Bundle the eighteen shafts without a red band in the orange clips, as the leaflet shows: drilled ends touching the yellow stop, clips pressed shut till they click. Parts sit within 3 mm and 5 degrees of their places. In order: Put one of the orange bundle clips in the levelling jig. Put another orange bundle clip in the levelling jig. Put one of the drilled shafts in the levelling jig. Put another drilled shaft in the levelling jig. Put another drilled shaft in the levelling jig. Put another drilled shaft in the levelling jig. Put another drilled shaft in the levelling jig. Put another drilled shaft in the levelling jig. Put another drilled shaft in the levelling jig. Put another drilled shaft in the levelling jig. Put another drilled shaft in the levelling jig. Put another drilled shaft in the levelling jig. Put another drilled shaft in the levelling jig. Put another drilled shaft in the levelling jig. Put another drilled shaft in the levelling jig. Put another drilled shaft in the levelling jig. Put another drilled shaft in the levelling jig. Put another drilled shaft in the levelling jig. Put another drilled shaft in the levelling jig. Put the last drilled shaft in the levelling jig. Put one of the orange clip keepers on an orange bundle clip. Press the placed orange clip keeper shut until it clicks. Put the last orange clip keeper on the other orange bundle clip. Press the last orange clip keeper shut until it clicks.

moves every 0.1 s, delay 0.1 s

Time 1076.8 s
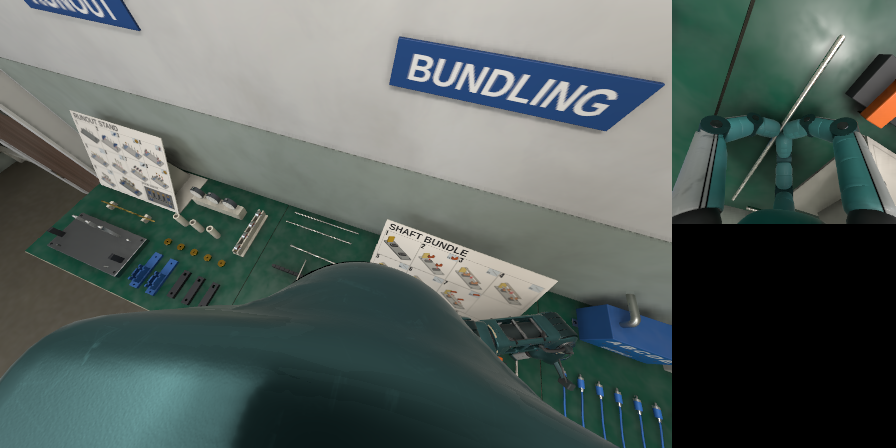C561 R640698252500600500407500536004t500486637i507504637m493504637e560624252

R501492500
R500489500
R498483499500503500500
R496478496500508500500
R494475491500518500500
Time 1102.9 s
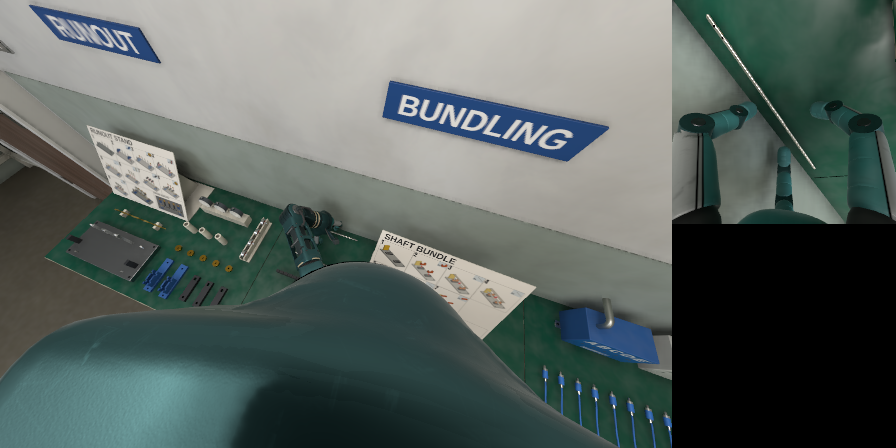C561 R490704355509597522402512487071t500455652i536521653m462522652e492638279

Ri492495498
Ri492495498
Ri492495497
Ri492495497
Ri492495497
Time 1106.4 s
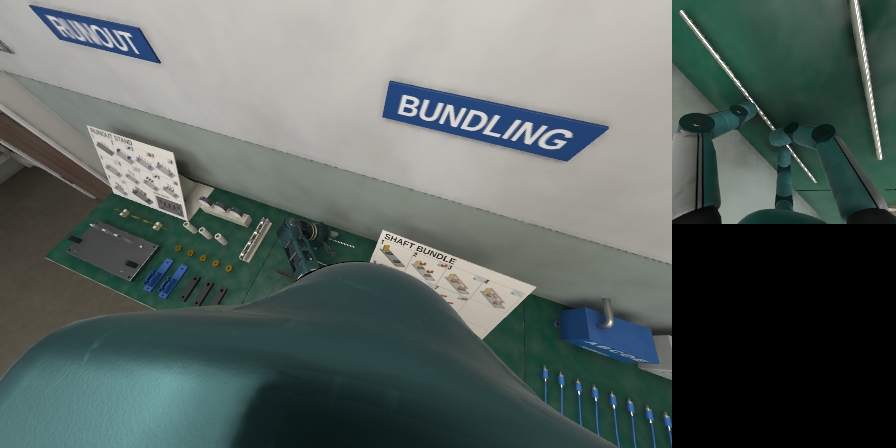C561 R486711345508597523402512486049t500455652i492495636m461522652e492641272

R496501489
R498501492
R499501496
R500500499
R500498501
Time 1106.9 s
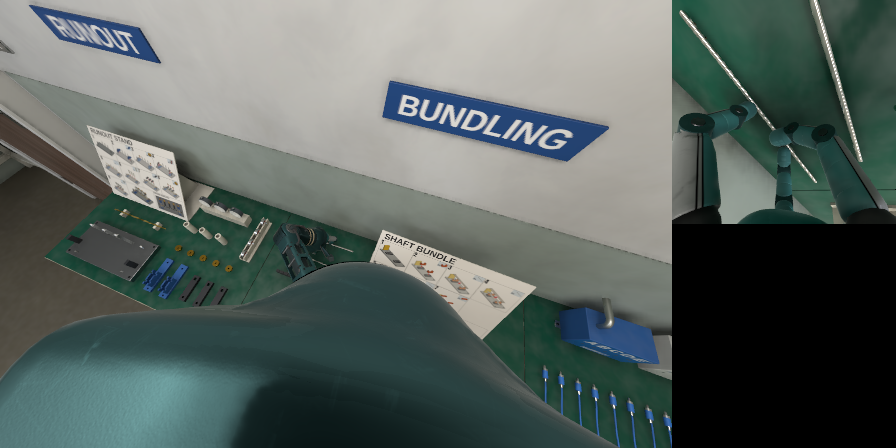C561 R485710342508597523402512486049t500455652i492495636m461522652e493641269

R500493501
R500489501
R501492500
hold
hold
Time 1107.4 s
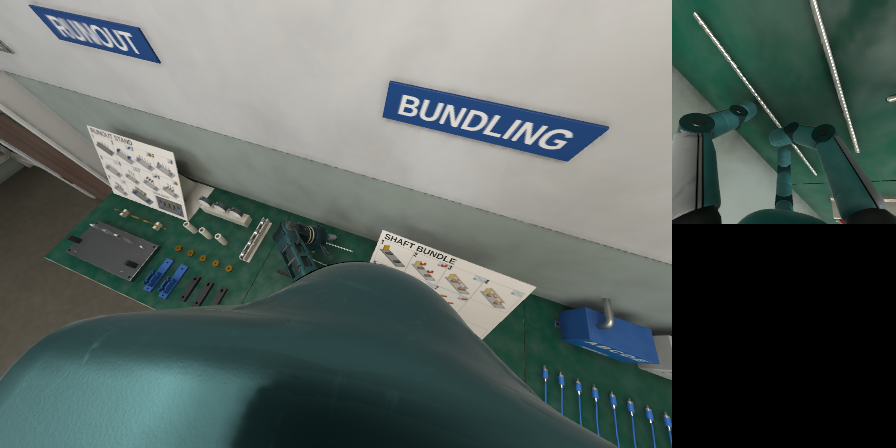C561 R485707342508597523402512486049t500455652i492495636m461522652e493642269

hold
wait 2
R500497500t500506493i523513502m505497492
R500494500t500510489i530517501m510494485
R500495500500498500500t500512486m510494486
R500498501499495500500t500511490m509495491
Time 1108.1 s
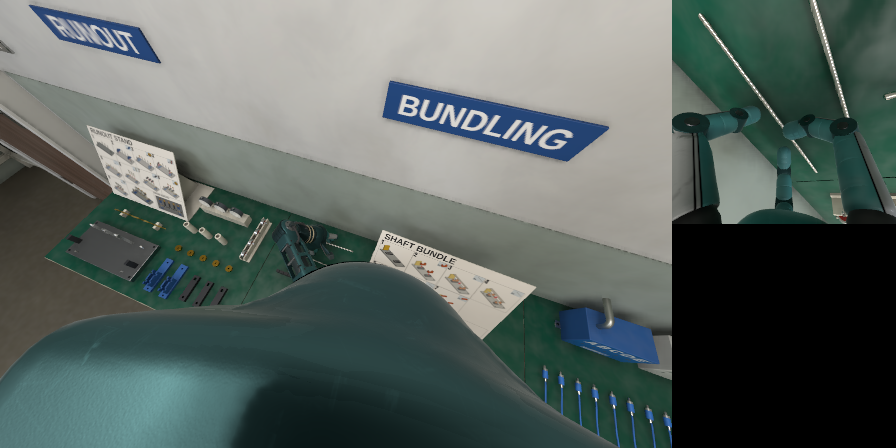C561 R485706342508597523402512485041t500465642i516509637m471517640e493642268

R500500501497488500500m503498497
R500499501496480500500t500505498m503499499
R499499501494471500500t500498501i500500499
R497500500492465500500t500499501i497498498m507496498
R497500500492462498500t500502500i501500500m502499500
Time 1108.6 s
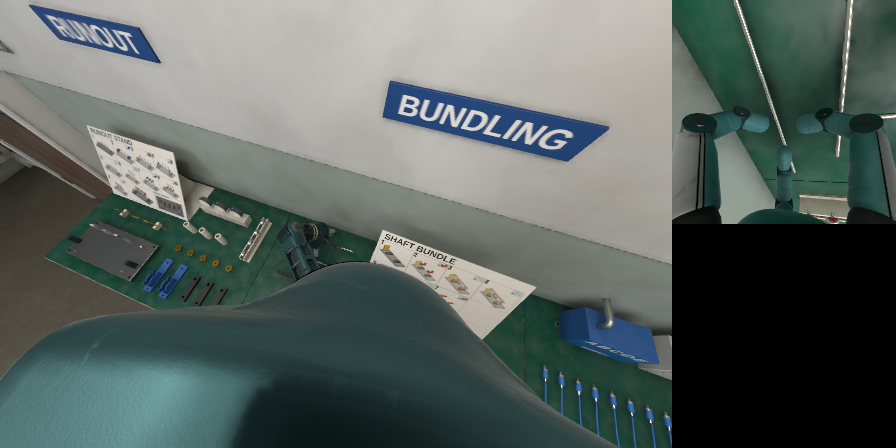C561 R484705342500599514417508445037t500471637i521512636m476514637e497643264

R499500501493461497500t500504498i499499499m502499499
R503502504493465497500t500506497i496498498m503498498
R507506507494471497500t500501500i501501501m500500501
R506508508495480498500m500500501
R504508506497489499500
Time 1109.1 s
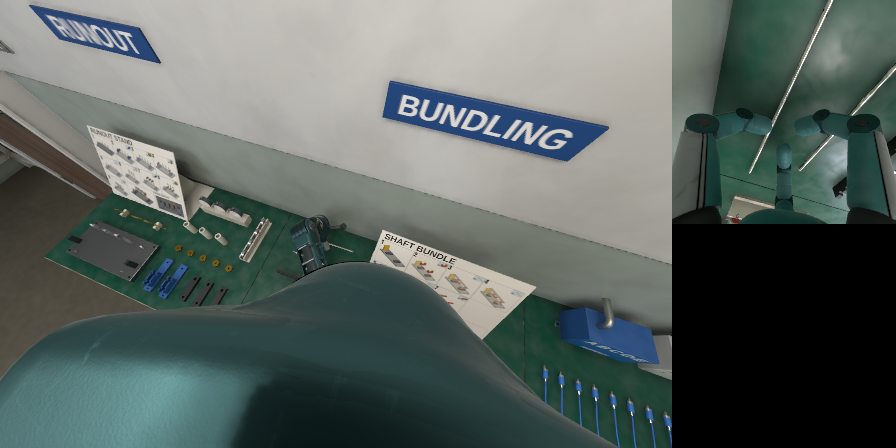C561 R486708344500600501461501408032t500475636i520512636m479512636e499643265

R502507503499495500500
R501505500
hold
R500501500
hold
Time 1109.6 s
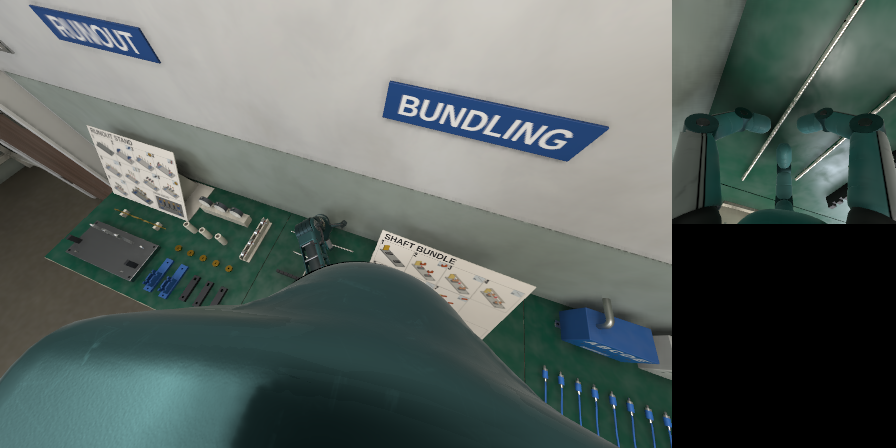C561 R486710345500600500466500406034t500475637i522513637m479512636e499643266

R500500500
R500501500t500503500i497499500m502499500
R500505499t500506500i496497500m504498500
R501508499
R501508500499500500500t500504500i495497500m504497500
R500507500t500503500i496497500m504497500
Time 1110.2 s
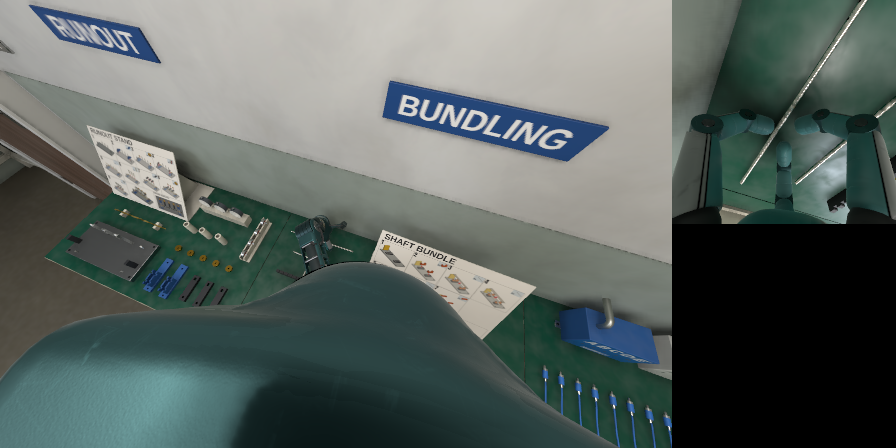C561 R486712345500600500466500406025t500480637i518510637m482510636e499643266

R500505500t500503500i495497500m504498500
Rt500504500i495497500m504497500
Rt500504500i495497500m504497500
R500500500t500504500i495497500m504497500
Rt500505500i495497500m504497500
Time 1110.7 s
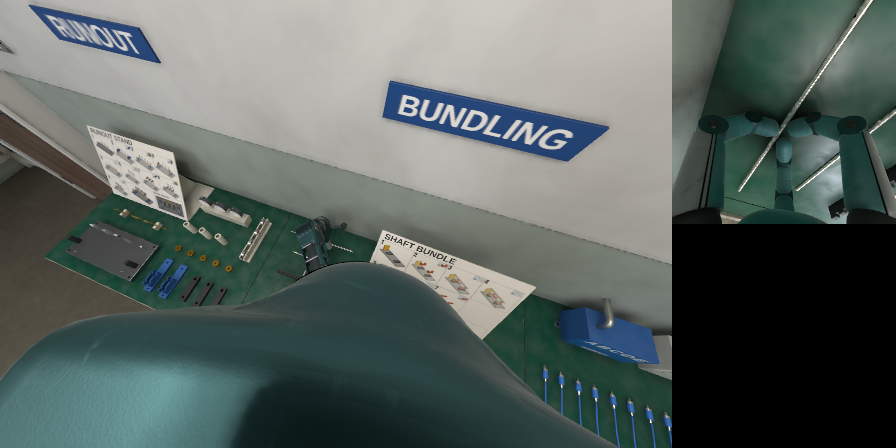C561 R486714345500600499465500406011t500485637i511506637m488507637e499643267

Rt500505500i495497500m505497500
Rt500499500i495497500
Ri495497499m505497499
Rt500503498i497498497m503498497
Rt500506497i495497495m504497496
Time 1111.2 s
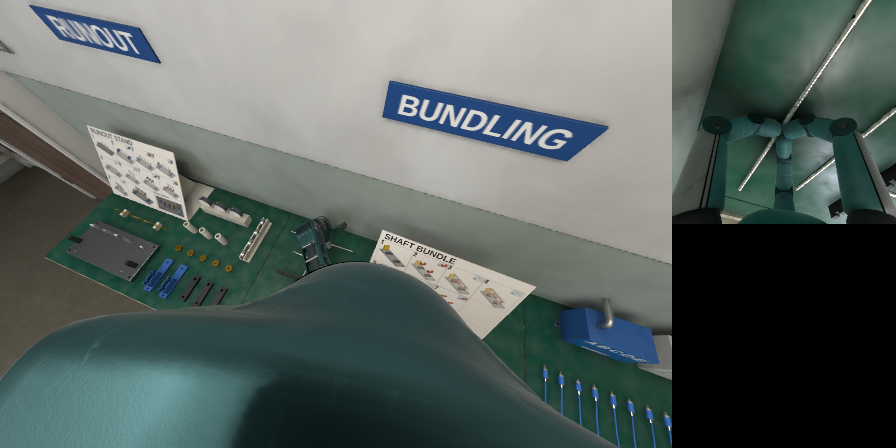C561 R486714345500600500465500406004t500486637i506504638m493504637e499643267

hold
R500499500
R500496500
R500492500
R500489499
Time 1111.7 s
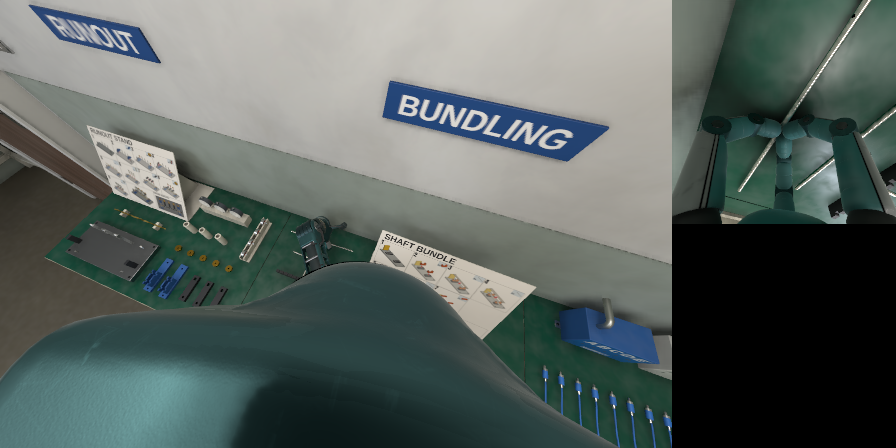C561 R486713345500600499465500406003t500487637i507504637m493504637e499643266

R499483494499501501500
R498476487498503501500
R498470473495507502500
R498468457491511504500
R502468444488514506500
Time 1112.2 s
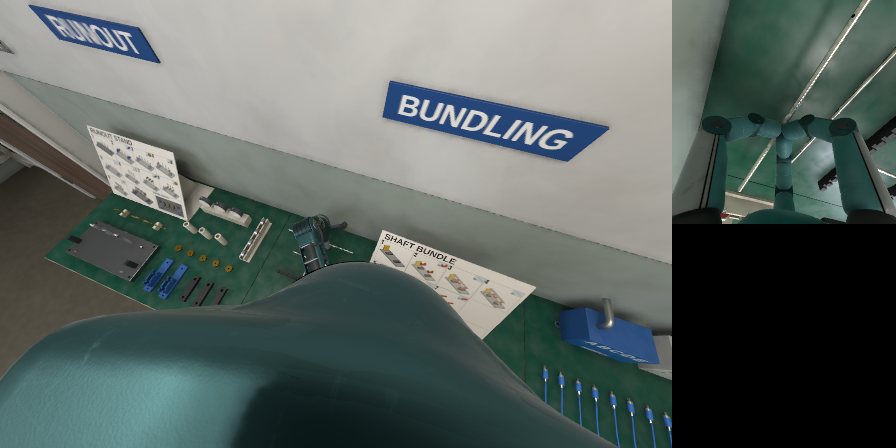C561 R486701336497600495459494409003t500487637i507504637m493504637e501644258

R508470436486516508500
R516475435484518510500
R523482438483518511500
R529489443483517513500
R533495447484517514500
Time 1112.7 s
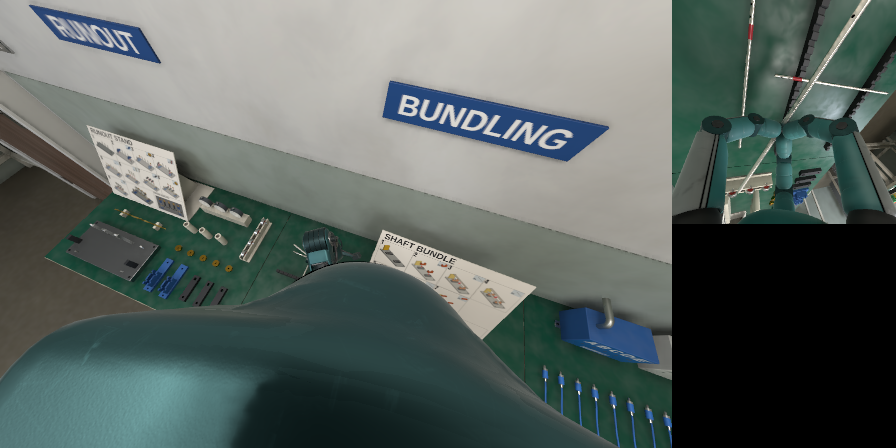C561 R492687303475593474437464431003t500487637i507504637m493504637e505645241

R535498452485517514500
R534500455487516514500
R532501458490516514500
R529502460491517512500
R526503463493518510500
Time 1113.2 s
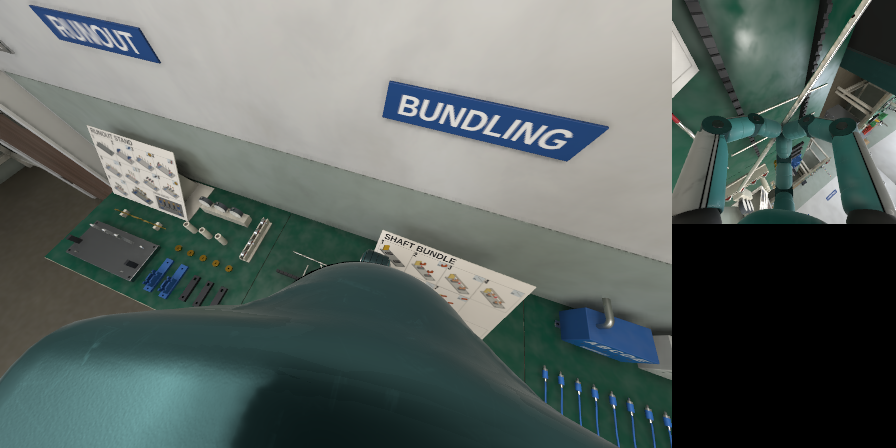C561 R509686278442575468435434463003t500487637i507504637m493504637e495644235

R525503466496519508500
R524503469498520504500
R525502472499522500500
R527500473499524496500
R531499474499526493500
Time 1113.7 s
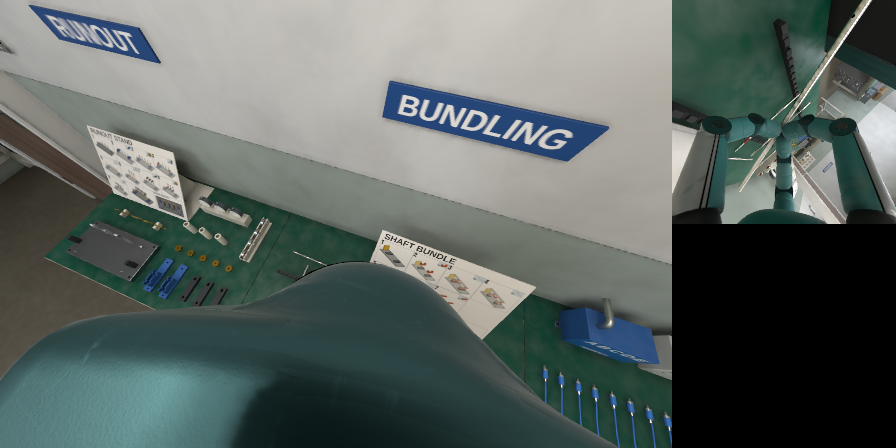C561 R522687261427568492433427491003t500487637i507504637m493504637e490644243

R536497472498529489500
R540495469496531487500
R542494464494534485500
R544494459492536484500
R544495456489539485500
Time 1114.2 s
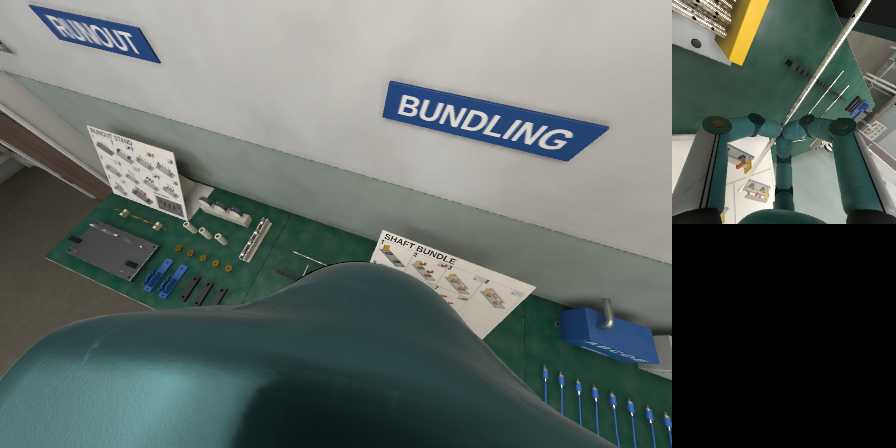C561 R542685246450582525426443537003t500487637i507504637m493504637e497645249

R543497455487542486500
R541501457484544488500
R540504461482546490500
R539509467481547493500
R538513473481547496500
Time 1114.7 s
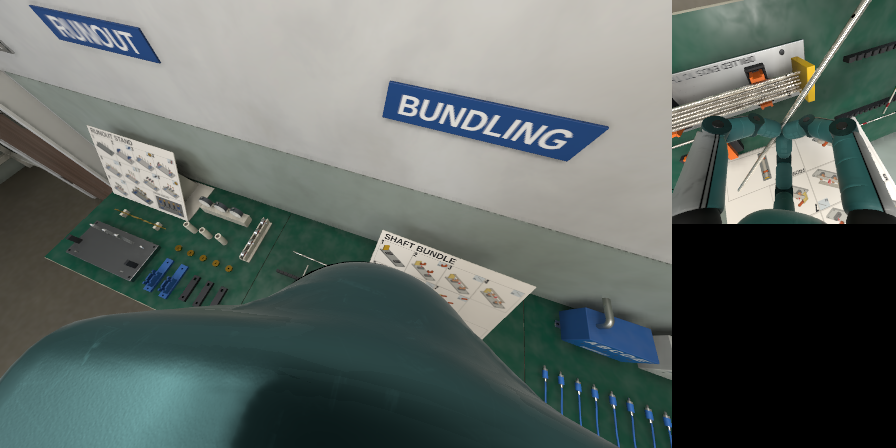C561 R565685224492597525473474593003t500487637i507504637m493504637e507645247

R535517479482542499500
R530520485485535501500
R520519491490524501500
R510516495494514501500
R504511498
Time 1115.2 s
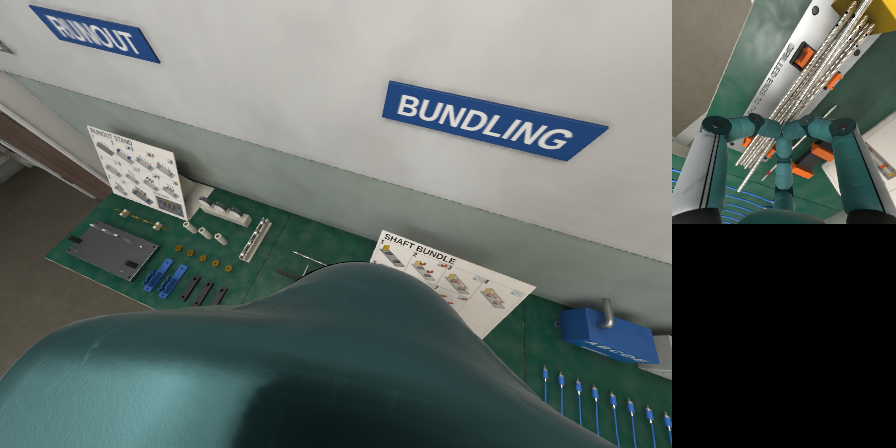C561 R579695214500600501534499594003t500487637i507504637m493504637e521643244

R501507500
hold
R500501500
hold
hold
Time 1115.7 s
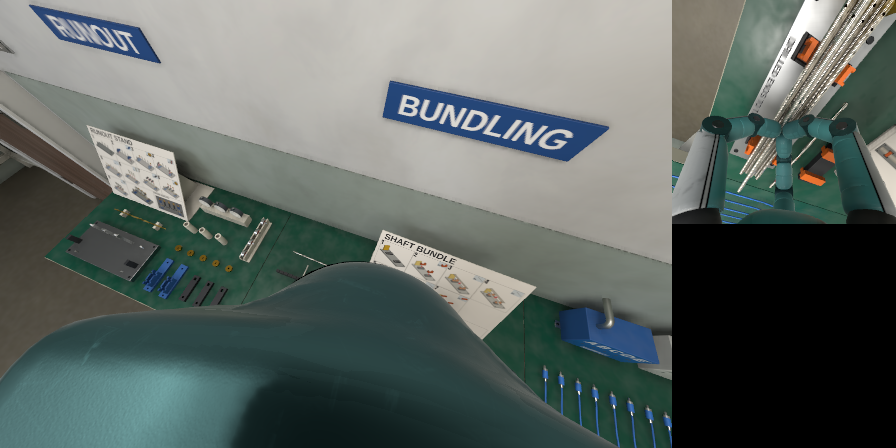C561 R580698214500600500536500593003t500487637i507504637m493504637e522643244

R499503500500501500500
R498506500
R497507501
R496506502501501499500
R496505502
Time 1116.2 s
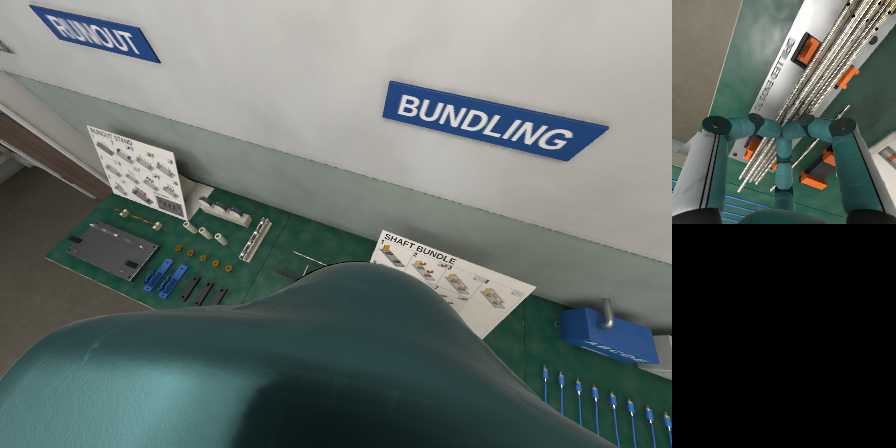C561 R580700214500600500537500593003t500487637i507504637m493504637e521643244

R496503501500500500500
R496501501
R497500501
R498500501
hold
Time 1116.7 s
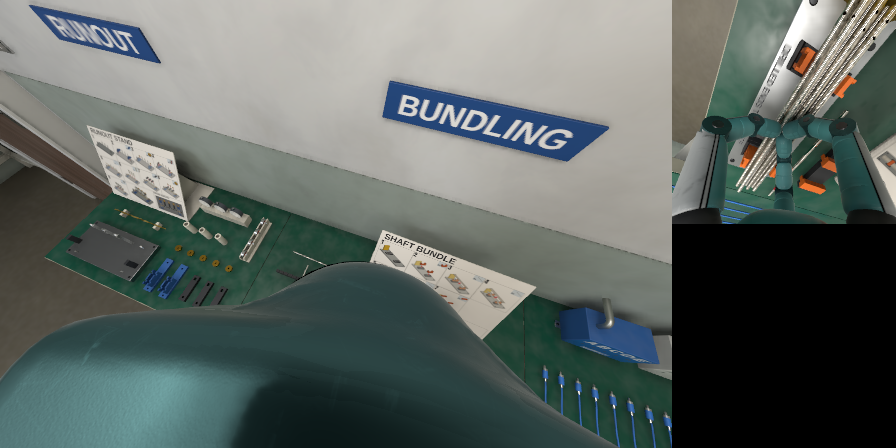C561 R578701215500600500537500593003t500487637i507504637m493504637e520644244

hold
Rt500504498i497498497m503498497
R499498500t500500499i502501498m498501498
R499494500t500495499i508505499m493504499
R499489501t500493500i510506499m491505500
R499482507500497500500i509505500m492505501
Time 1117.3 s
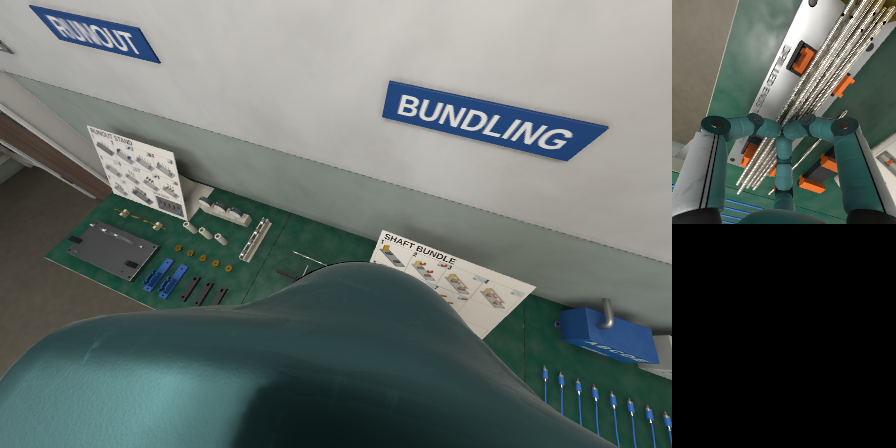C561 R578700215500600500537500593010t500485636i511506636m489506635e519644244

R499477515500493500500i505503501
R497473530500486500500m498501500
R494472544500478500500
R492475554500472500500
R491479556500470501500
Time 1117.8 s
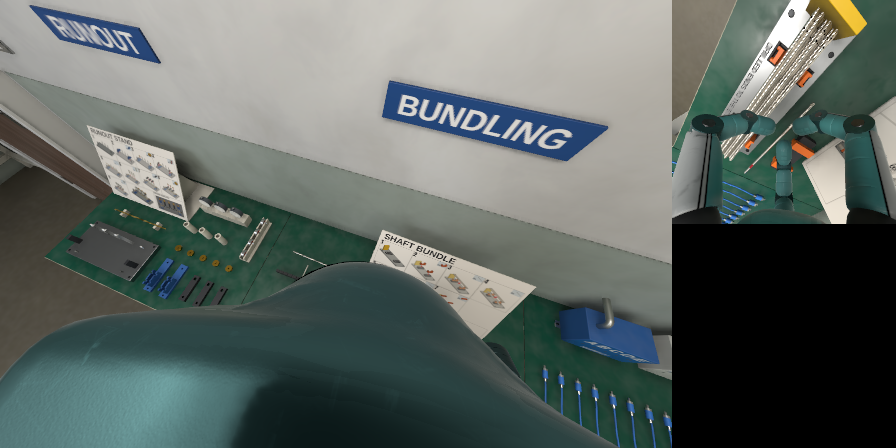C561 R576686230500600500512500599023t500480637i517510637m483510636e513645248

R491486549500473501500
R493492538501478500500
R496497523501485500500
R499500511501492500500
R500501504
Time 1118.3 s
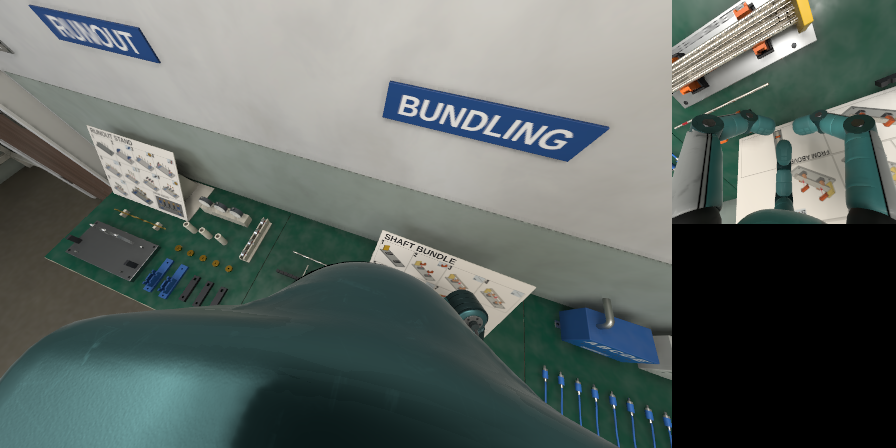C561 R573681250500600499473501596023t500480637i517510637m483510636e508645249

hold
hold
hold
B497500501
B489500504
B477500508
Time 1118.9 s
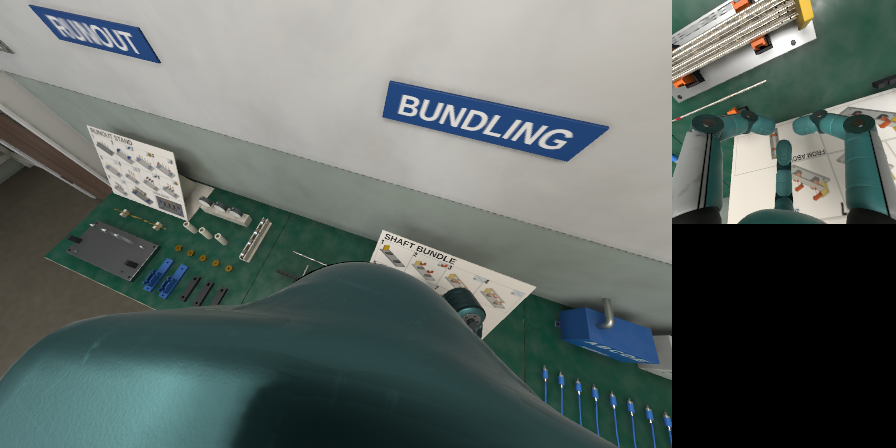C562 R573681250500600499472501596023t500480637i517510637m483510636e508645247

B465500513
B454499518
B445499521
R499499498 B440499522
B437499522
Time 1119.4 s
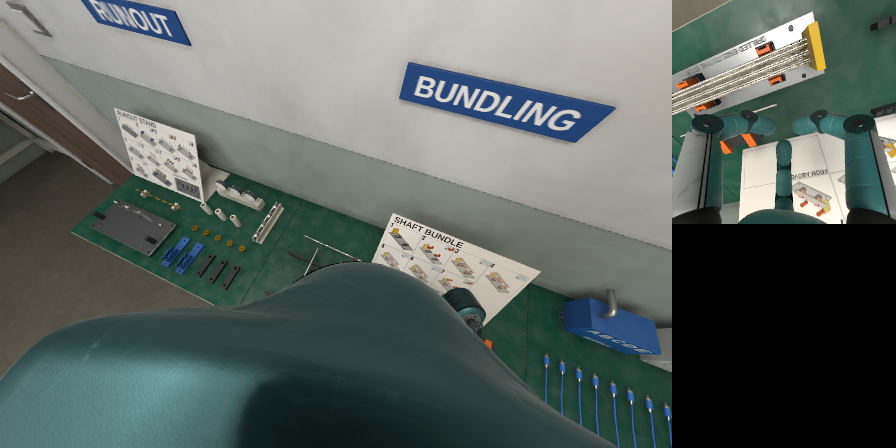C561 R573681251500600500472500596023t500480637i517510637m483510636e507645245

B436498524
B437498523
B441499520
B447499516
B456499515
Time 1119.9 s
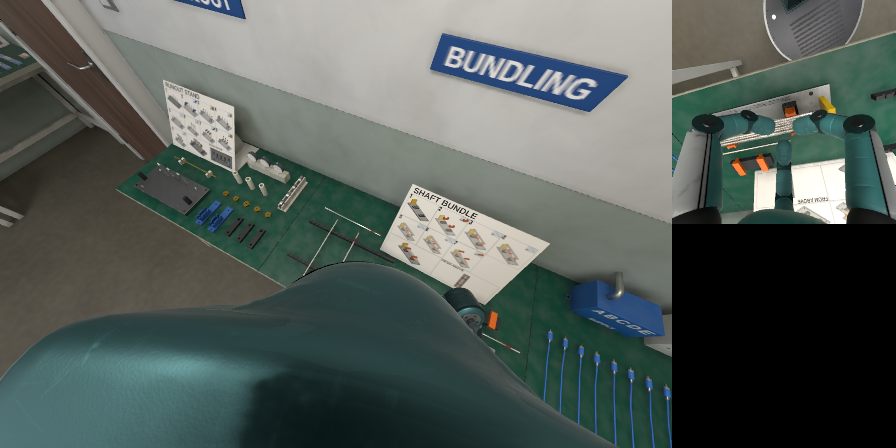C561 R573681251500600500472500596023t500480637i517510637m483510636e508645247

B466499512
B478500507
hold
B499500495
B501500486
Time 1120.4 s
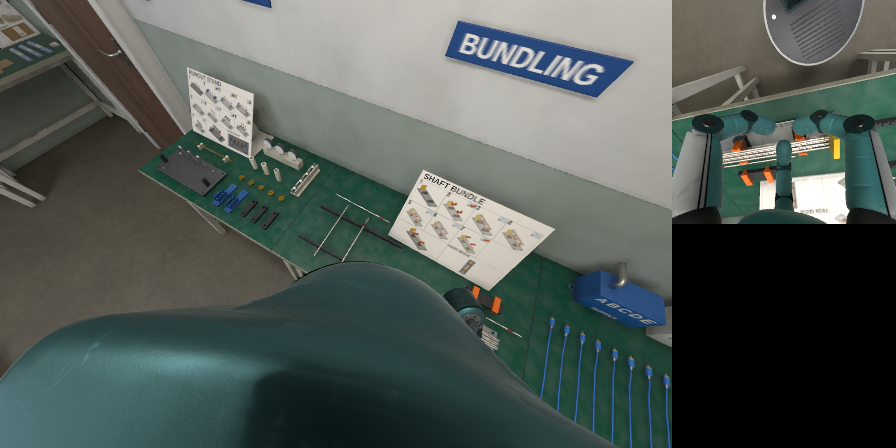C561 R573681251500600500472500596023t500480637i517510637m483510636e509645250

B500500475
B500500464
B500500455
B500500446
R501500500 B500500439
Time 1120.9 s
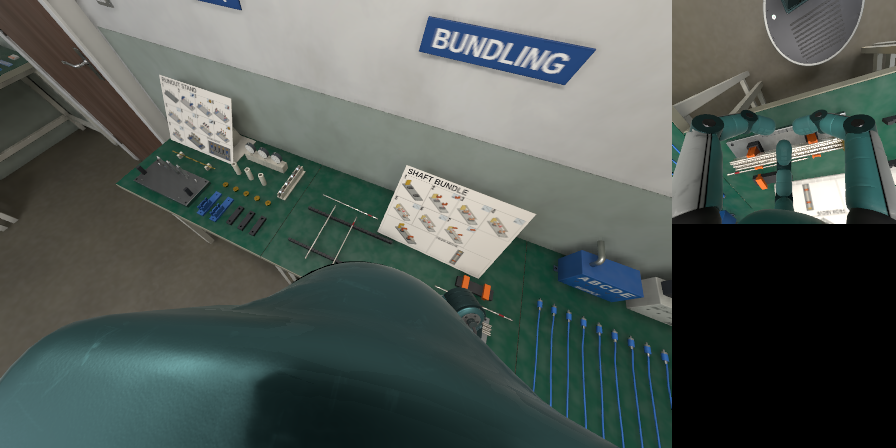C561 R573681251500600500472500596023t500480637i517510637m483510636e509645249

B500500432
B500500427
B500500423
B500500421
B500500420
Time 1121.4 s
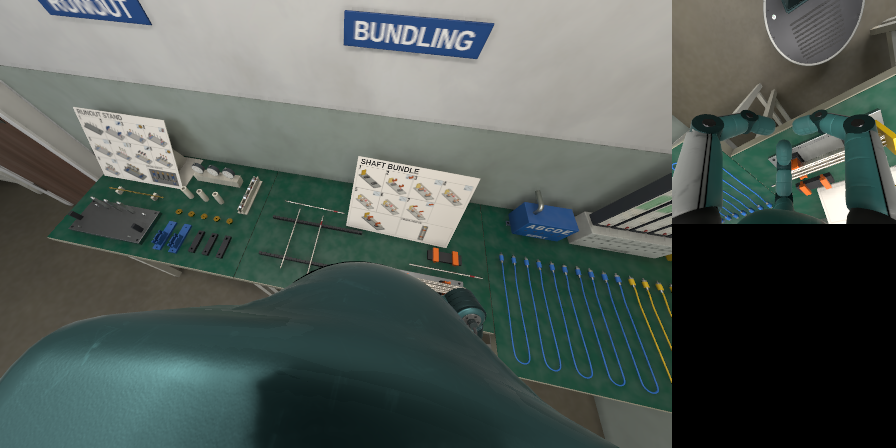C561 R573681251500600500472500596023t500480637i517510637m483510636e509645249

B500500421
B500500423
B500500426
B500500431
B500500437
